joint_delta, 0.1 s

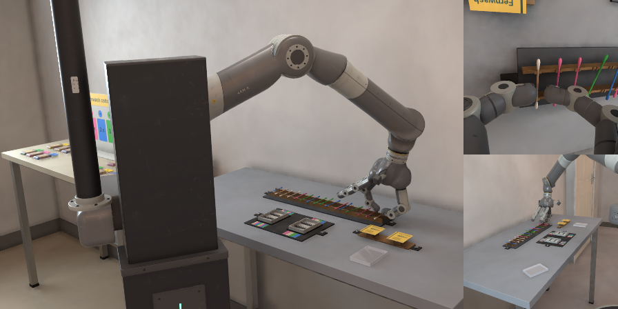R joints 92 59 1 69 -6 71 -147, 111 -652 29, 23 12 -97, 85 46 26, 7, tips 0 -16 158, 30 122 160, 0 14 160, -30 125 157. Torso joints 755. Base. Camera -1118 135 580, 93 -26 -24, -28 -96 -5

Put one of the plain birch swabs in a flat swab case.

R501508501498504492502501t500501499i500504496m500500500r500500500 B500500500
